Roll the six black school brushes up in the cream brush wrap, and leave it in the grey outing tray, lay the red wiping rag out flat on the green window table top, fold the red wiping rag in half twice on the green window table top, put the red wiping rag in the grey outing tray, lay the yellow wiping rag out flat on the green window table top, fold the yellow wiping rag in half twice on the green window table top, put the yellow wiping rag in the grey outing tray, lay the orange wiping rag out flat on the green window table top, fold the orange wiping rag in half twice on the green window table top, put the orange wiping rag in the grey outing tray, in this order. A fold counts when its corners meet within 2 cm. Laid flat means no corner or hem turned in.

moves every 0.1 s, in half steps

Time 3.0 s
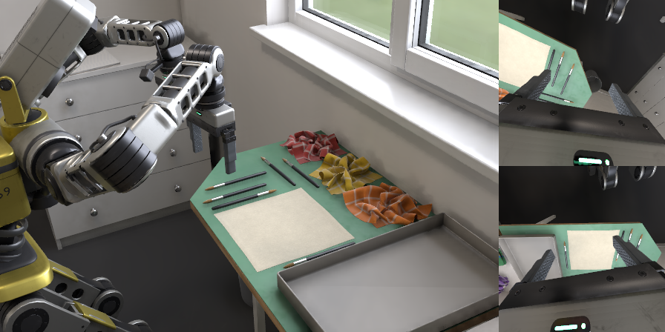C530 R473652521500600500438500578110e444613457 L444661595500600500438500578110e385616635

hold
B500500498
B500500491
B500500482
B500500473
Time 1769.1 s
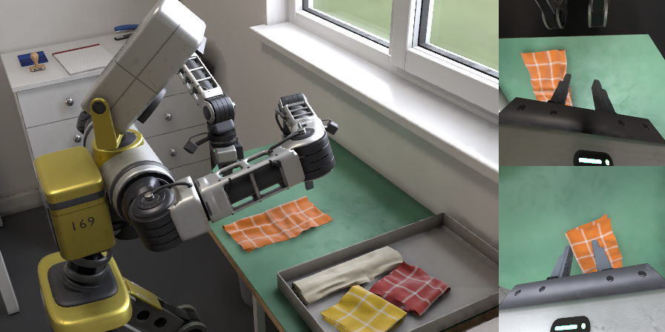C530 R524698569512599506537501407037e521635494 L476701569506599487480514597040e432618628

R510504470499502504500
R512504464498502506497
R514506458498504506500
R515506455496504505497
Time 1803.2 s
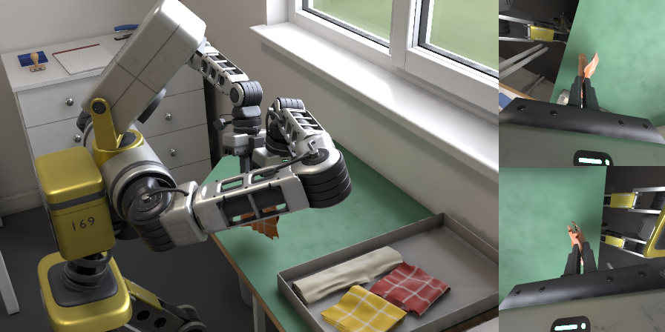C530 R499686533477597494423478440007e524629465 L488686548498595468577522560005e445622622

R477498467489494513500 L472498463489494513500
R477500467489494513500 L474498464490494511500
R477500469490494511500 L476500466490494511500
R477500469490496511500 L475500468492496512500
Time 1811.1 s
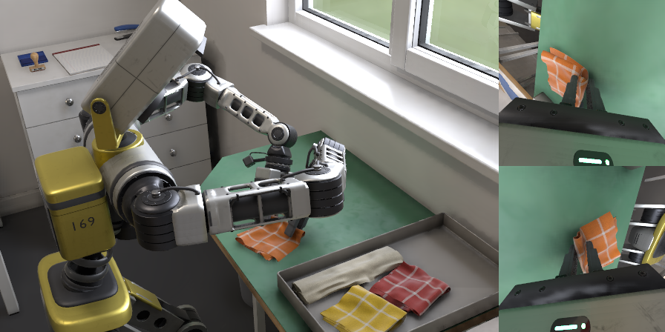C530 R512715540457585470439448440028e525651487 L499715553481583448561552560028e454648622

R491492490 L491492490
R492494493500500500511 L492496491500500500511
R490492492 L491492490
R494494494 L494496494
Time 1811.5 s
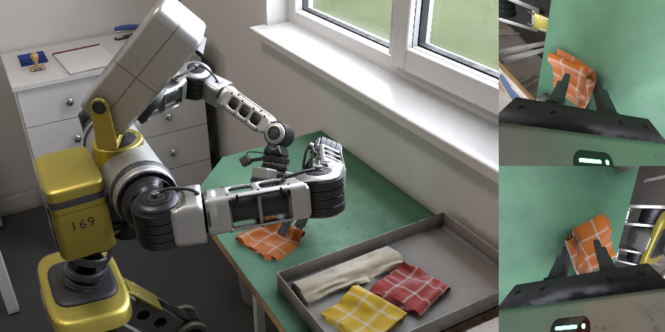C530 R511714538457585471439449440043e525650485 L498714552481583448561551560044e453647622

R496496494 L496496494
R498498499 L499496497
R505500504503500499500 L506498506503500499500
R511498510506500496500 L511498512504500495500
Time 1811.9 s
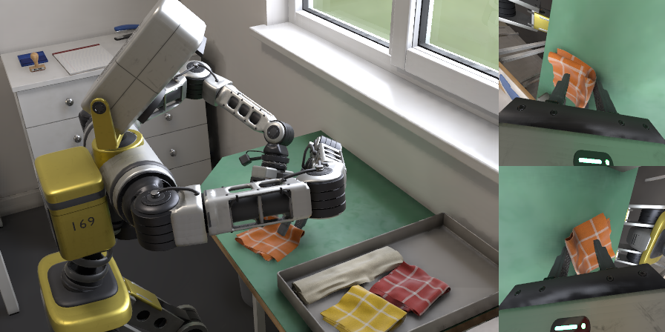C530 R511713538458586472438450439043e525649484 L498713552482584449562550561044e453646622

R515496511506500494500 L512498515506500494500
R514496513506500494500 L512496515506500494500
R516496514506500494500 L514494515506500494500
R516494514506500494500 L514494515506500494500
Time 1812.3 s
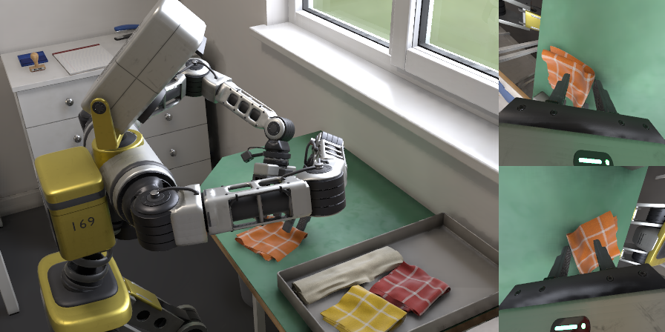C530 R514712541462589476436456437043e525648484 L501712555486587453564544563044e453644623

R515492511506500494500 L514494515506500494500
R515492511506500494500 L512492515506500494500
R515492511506500494500 L512490515506500494500
R514490513506500494500 L512490515506500494500e498482499
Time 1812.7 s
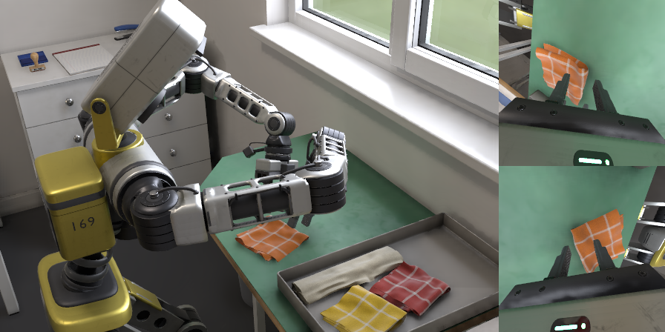C530 R518711544466592480434462435043e525647484 L503710558490590457566538565044e452642623

R514488513506500494500 L514490515506500494500e498484499
R514488513506500494500 L514488513506500494500e496484501
R514488513504500493500 L514488513506500494500e496486501
R513488511504500493500 L513488513506500494500e498488499
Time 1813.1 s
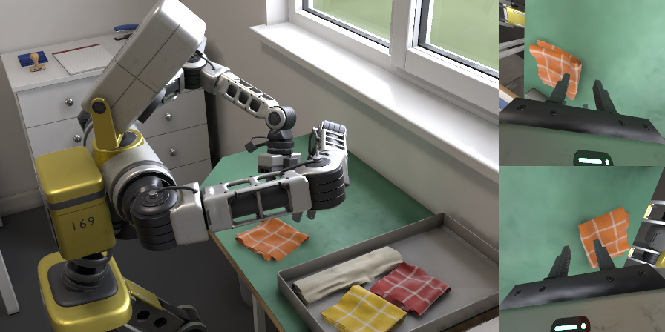C530 R521708546470594484433467434043e525645485 L506708561495592461568532566044e452639622

R508492507504500495500 L508492509e501492498
hold
hold
hold
R503494492504492499500 L493496508504492499503
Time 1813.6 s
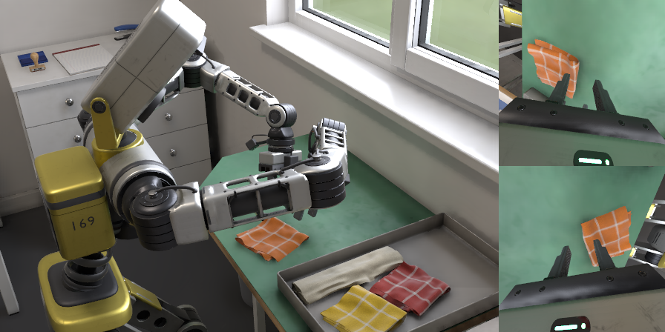C530 R521707547472595485432469433043e525644485 L507707562496592462568531567044e452638622

R506488483510484497503 L486490516508486501505
R503484478512480496500 L481486519512484502500
R503486480512478496500 L482488517512484502503
R501488479512478496500 L482490515512482502500
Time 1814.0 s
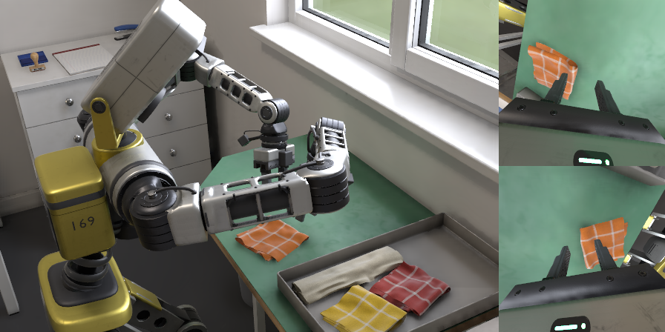C530 R522704543476596489441477422046e526642478 L503705565499595469560526576052e449633624

R499488478512480496500 L481492513513482500504
R500490477512480496500 L480492508513484500500
R497492478512480496500 L481494506512484502504
R497496478512480496500 L482496502512484502500e498470489
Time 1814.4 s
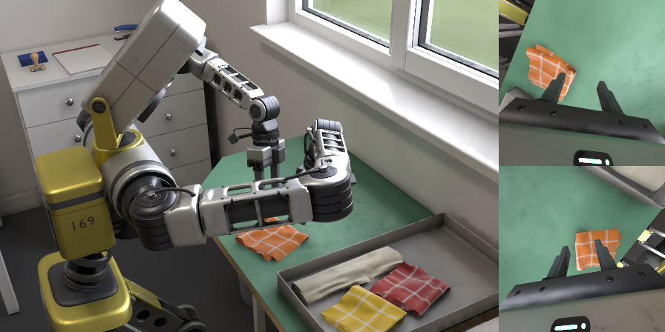C530 R522702538481598495453486413046e526641470 L500703567502597477549519585060e446628624

R497498478510480495500 L484498499512484502504
R493498477508474496500 L484498492509478503500
R491500476506470496500 L482500490505470504506
R489502475504468495500 L480502489504466506500
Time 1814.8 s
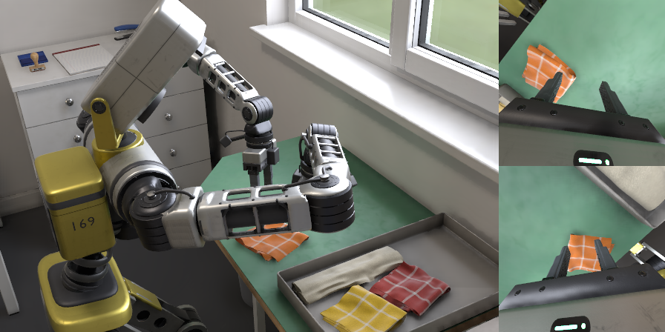C530 R521702533484599498470493405046e526641463 L496703566503599484534514593070e446622622

R486502472504468495500 L477504488504466506505
R483502469504468495500 L475504485505466504500
R481504468504468495500e495494471 L474502483505466504506e502474482
R481506470504466495500 L474502483504466506500e505472479
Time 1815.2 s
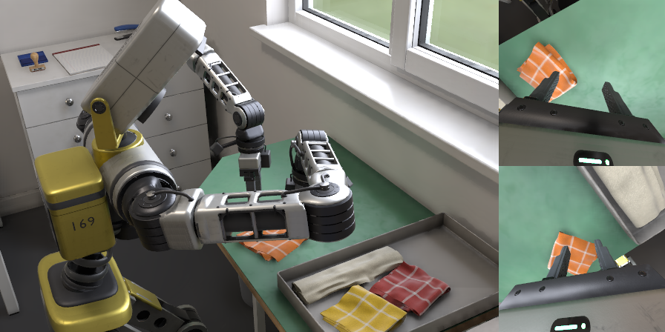C530 R517703527489599498493497400046e525641457 L491703563503599489509511599081e446618619

R478504471503466497500 L474504483504466506505
R478504471503468497500 L475506481505466504500
R479506476504468495500 L475506481505466504504
R480506478504468495500 L479506482505464504500
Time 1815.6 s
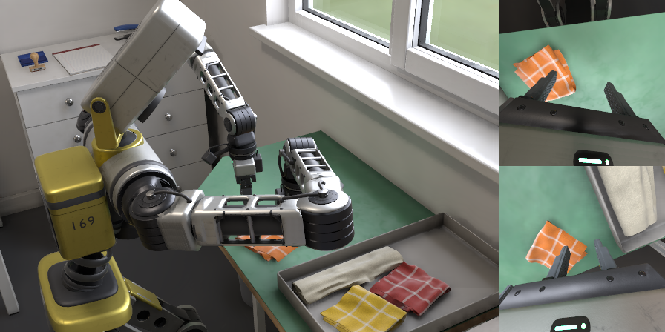C530 R513704521493600498518500402046e524641451 L485705559502600493483507598090e448613614

R479506482503468497500 L481506483502466505500
R482508485503472497500 L482506483503470503500
R483508488501474496500 L483508482503474503505e510482472
R483510488501476498500 L486510478502476501500
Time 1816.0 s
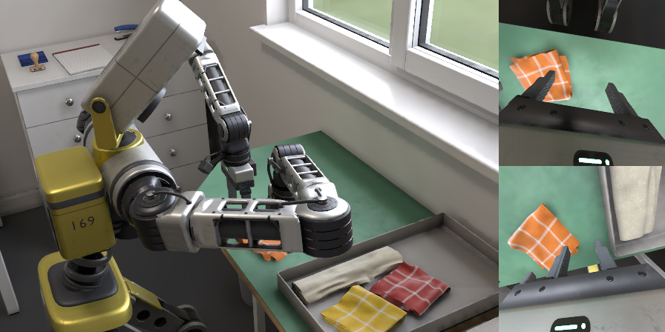C530 R509705518496600499539501408046e523642448 L482706556501600496461504592095e450610608

R483512488501476498500 L489510477502476501500
R483514488501476498500 L491510476502476501500
R482514490501476496500 L492512474502476501504
R484516490501476498500 L493514472502476501500
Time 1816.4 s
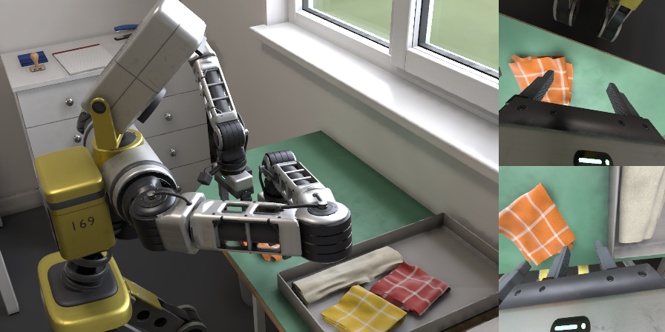C530 R505708515498600500555501416046e523643446 L480708550501600498445503584099e454608602

R486516491501476498500 L495516471504476501500
R486518493501476498500 L497516472504476501500
R487516494501476496500 L497514472502478501500
R492510497 L498508482500486500500
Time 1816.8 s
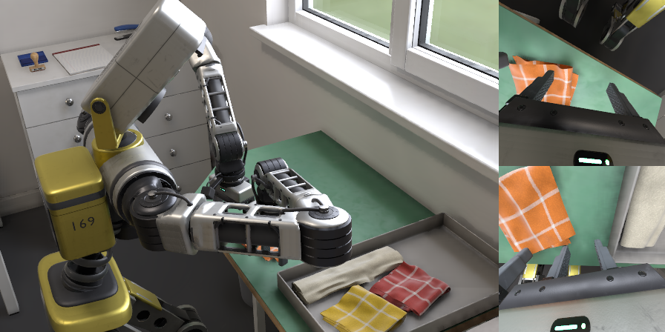C530 R502712514500600500569500427046e523645446 L479712544500600500431500573099e458608593

R498504499500496500500
R500500500
hold
R500500500 L500502500
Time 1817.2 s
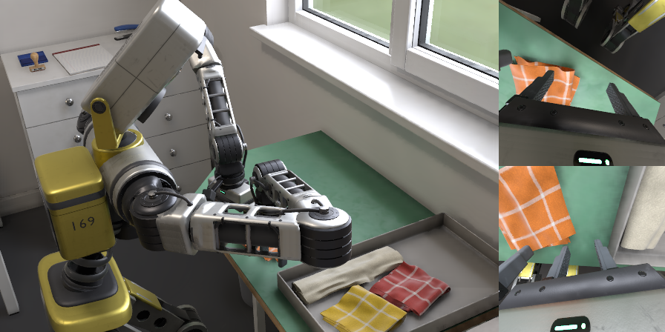C530 R502712514500600500570500429046e523645446 L478712544500600500430500571099e459608592

R497510501 L500506500
R495520502 L500512500
R497522503 L500514500
R499520502e502504507 L500514500
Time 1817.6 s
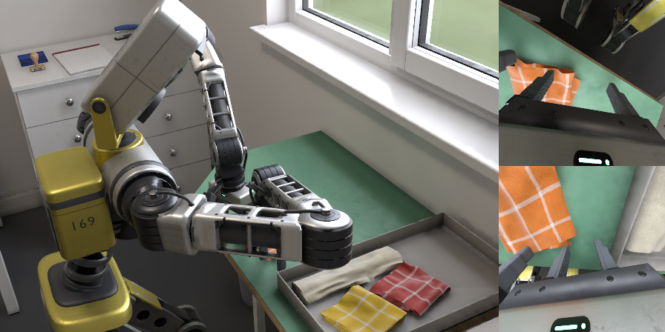C530 R501716514500600500570500429046e524647447 L478714543500600500430500571099e460609592

R500518500 L500512500
R500514500 L500512500
R500508500 L500512500
L500510500
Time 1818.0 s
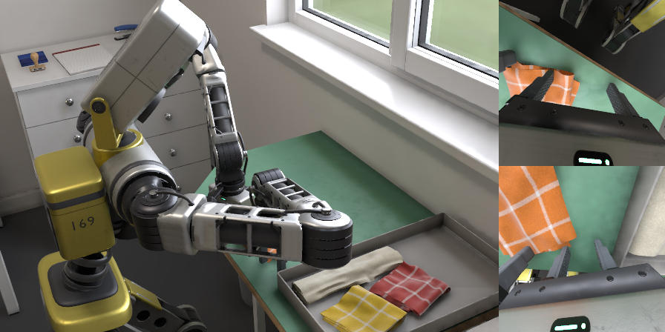C530 R501718514500600500570500429046e524648447 L478717543500600500430500571099e461610591

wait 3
L500502500
hold
L499502502
L499502504
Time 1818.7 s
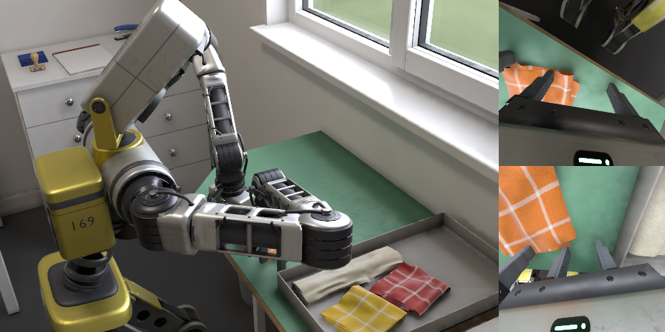C530 R501718514500600500570500429046e524648447 L478717544501600500430501571099e461610591

L497502503
L497502503
L496502505e498494495
L494500504
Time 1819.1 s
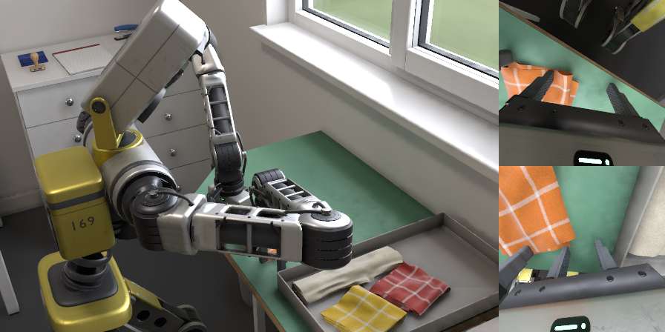C530 R501718514500600501570500429046e524648447 L478717544501600499430501571100e461610591

L494500504
L494502504
L494502504
L494500504
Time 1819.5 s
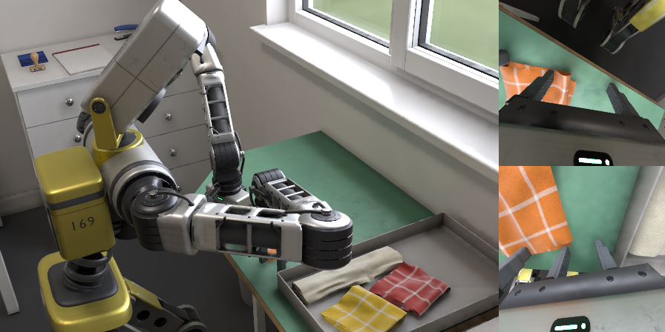C530 R501718514500600501570500429046e524648447 L477717545501600500430501571100e460609591

L496502505
L496502505
hold
L497500503
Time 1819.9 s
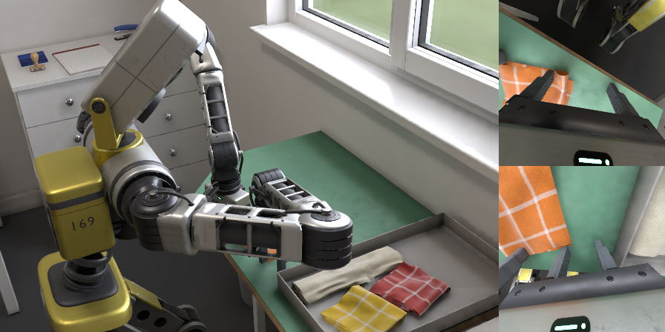C530 R501718514500600501570500429046e524648447 L476717546501600500430501571100e460608591

hold
L499502502
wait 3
L499502504
hold
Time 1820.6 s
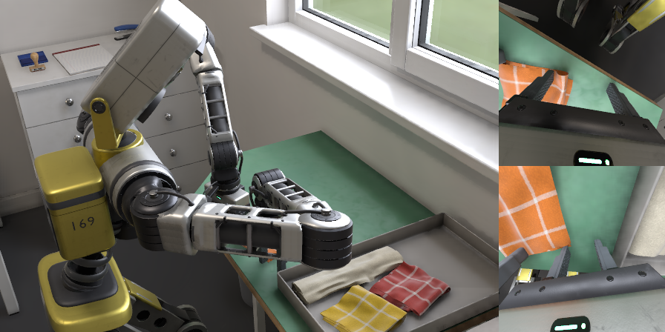C530 R501718514500600501570500429046e524648447 L476717546501600500430501571100e460608591

L496500505
L496500505
hold
L499496502
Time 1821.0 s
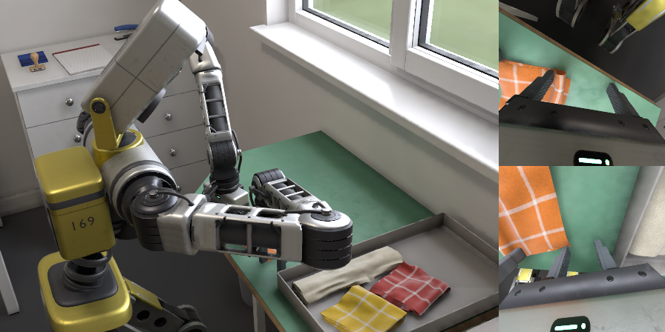C530 R501718514500600501570500429046e524648447 L475717547500600500430501571100e459608592

L499490502
L499482502
L497480501
L492484504
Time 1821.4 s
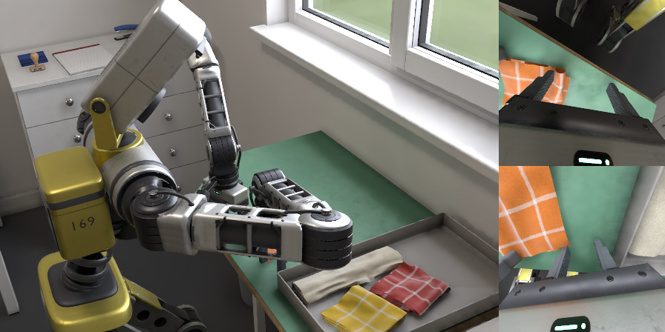C530 R501718514500600501570500429046e524648447 L475714547500600500430500571099e457606594

L489490507
L489500507
L494510504
L497518503
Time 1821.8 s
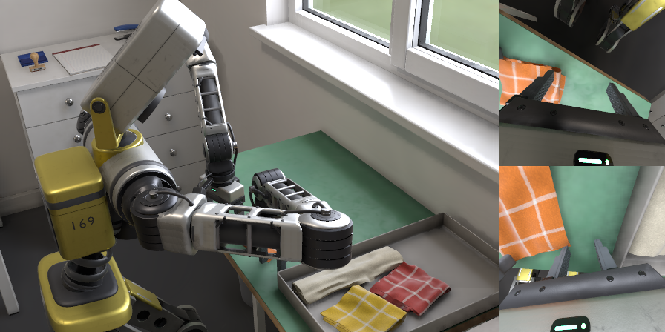C530 R501718514500600500570500429046e524648447 L473714549500600500430500571099e456606594

L496518505
L496516505
L497514501
L500510500
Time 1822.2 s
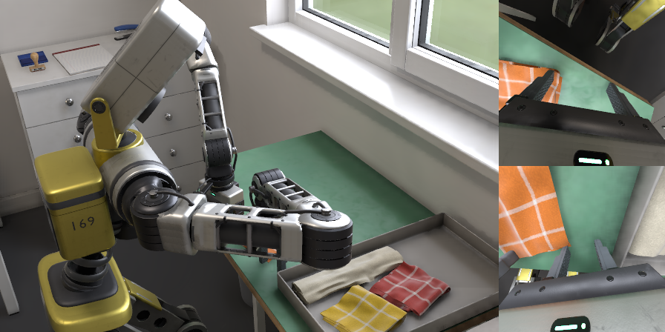C530 R501718514500600500570500429046e524648447 L472717549500600500430500571099e458607594

L500508500
L499506502
hold
hold
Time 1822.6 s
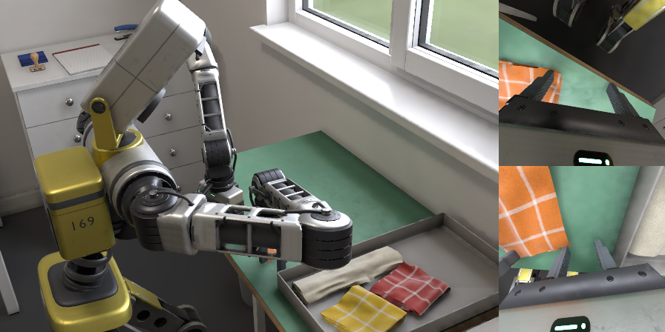C530 R501718514500600501570500429046e524648447 L472718549501600499430501571099e458607594

hold
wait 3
L499500502
L499492502
R500500500 L500482500
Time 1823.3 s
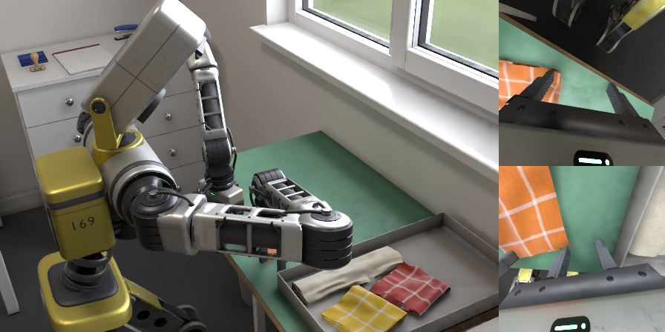C530 R501718514500600500570500429046e524648447 L472716549501600500430501571099e457607594

R499496497 L499470502
R497494497 L496460507
R494490494 L494458513500500500497e467476523
R494480494 L494470517500504500500
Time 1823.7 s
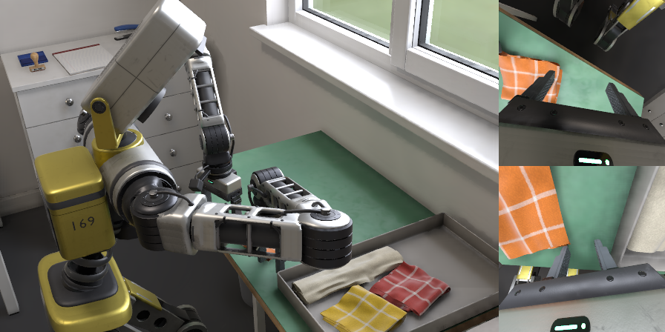C530 R500716513500600500570500429046e524647447 L471708551501600500430501572096e452603598

R496470494 L497484520502508501500
R499460497 L499490523500510500500
R502454501 L499488527500512500494
R505466504 L498486531500514500500
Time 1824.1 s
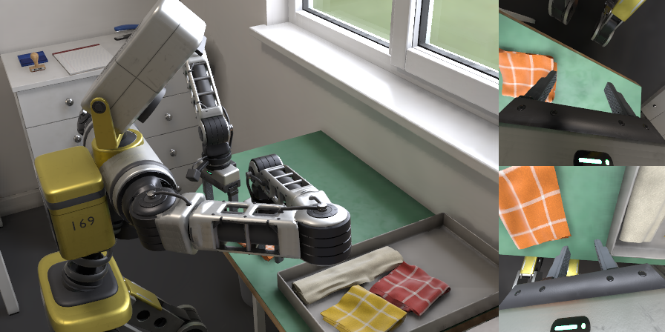C530 R500707513500600500570500429046e523643445 L471706556501600500436501577090e447602604

R511482504 L497484533500516500497
R516490503 L498482535500518500500
R518490504500500500503 L499482540502518501497
R519488506 L498482542502518501500
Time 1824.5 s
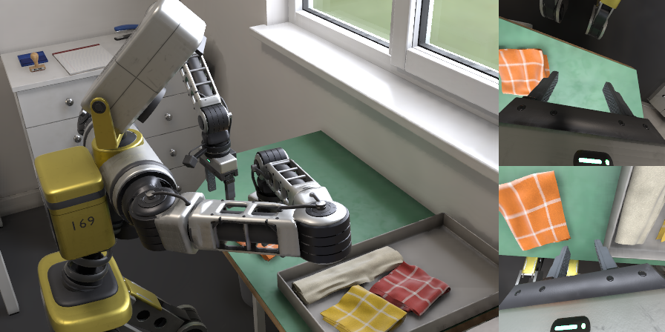C530 R503705514500600500570500429050e522642445 L470702564500600500447500585084e440603612

R523486506 L496480543500520500497
R523484506 L497478546500522500500
R523484506 L497478546500522500497
R523484506 L497478546502522501500e454530548
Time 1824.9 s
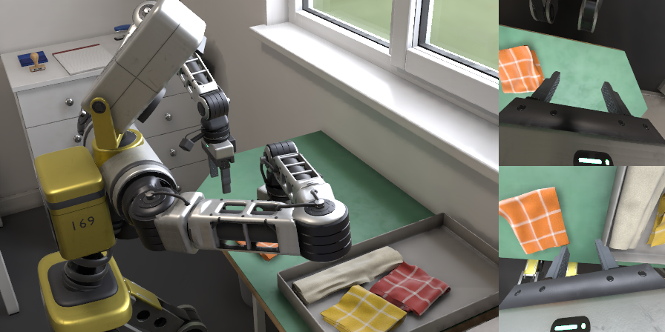C530 R508701515500600500570500429049e522641445 L469697574501600500461501592078e430605621

R523486506e499488502 L497478547502522501497e455540550
R521486505 L498478548500522500500
R520488505 L499478546500522500497
R516490503 L497478546502522501500
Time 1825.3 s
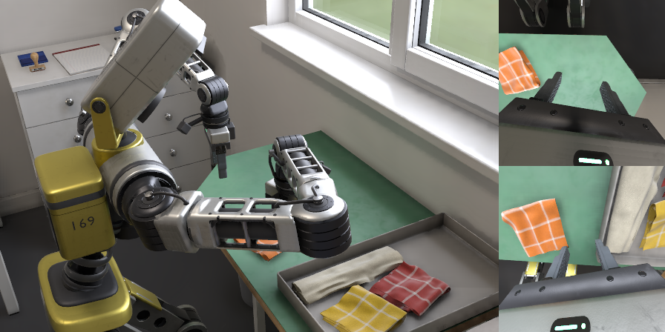C530 R513699516500600500570500429049e522639445 L469692584501600500477500597072e420612630

R511492504 L498480544502522501497
R506496502 L498480542500520500500e463524521
L499480540500518500497
R502500501 L498482537500518500500
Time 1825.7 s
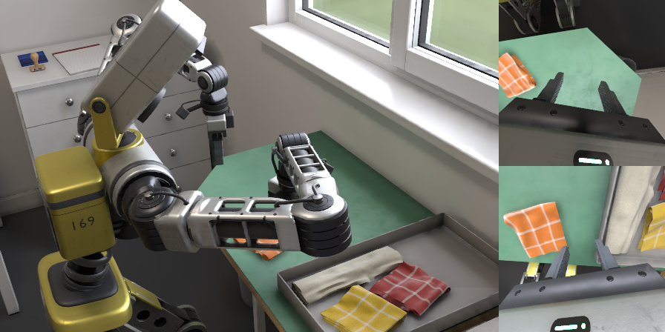C530 R514698517500600500570500429049e522639445 L468688593500600500491500600066e412617634

L498484535502516501497
L498486531502514501500
L499486527500514500497
L498488525500512500500
